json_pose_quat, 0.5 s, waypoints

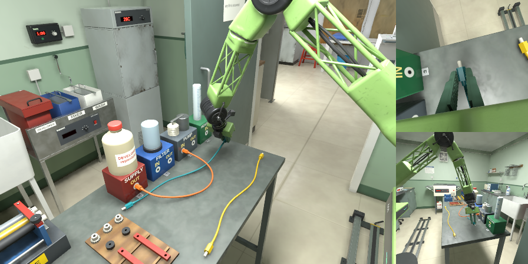R 809 -194 58, 1 -52 -85, -100 -2 0, 17. Base. Camera 343 695 662, 50 -71 -49, -82 -57 -2
{"arm": {"position": [0.809, -0.194, 0.058], "rotation": [0.190, 0.689, -0.672, 0.194], "gripper": 0.017}, "base": [0.000, 0.000, 0.000]}

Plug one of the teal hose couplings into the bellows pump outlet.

{"arm": {"position": [0.704, -0.181, 0.067], "rotation": [0.137, 0.849, -0.454, 0.233], "gripper": 0.000}}
